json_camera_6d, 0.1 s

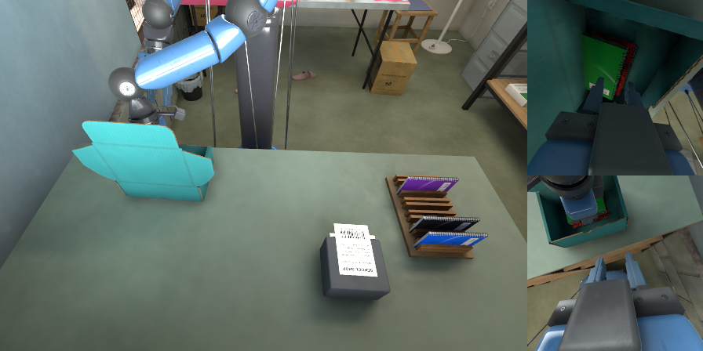R -306 -220 759, -12 94 31, -98 -16 11, 38. L -269 -32 724, 18 78 60, 6 -62 78, 40. Base. Camera 1455, 1 -60 -80
{"right": {"position": [-0.306, -0.220, 0.759], "rotation": [-0.148, 0.293, -0.945, -0.982, -0.159, 0.105], "gripper": 0.038}, "left": {"position": [-0.269, -0.032, 0.724], "rotation": [-0.982, 0.099, 0.160, 0.064, -0.622, 0.780], "gripper": 0.040}, "base": [0.000, 0.000, 0.000]}

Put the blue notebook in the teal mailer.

{"right": {"position": [-0.305, -0.220, 0.759], "rotation": [-0.148, 0.293, -0.945, -0.982, -0.159, 0.105], "gripper": 0.038}, "left": {"position": [-0.262, -0.063, 0.696], "rotation": [-0.981, 0.098, 0.170, 0.067, -0.650, 0.757], "gripper": 0.040}, "base": [0.000, 0.000, 0.000]}
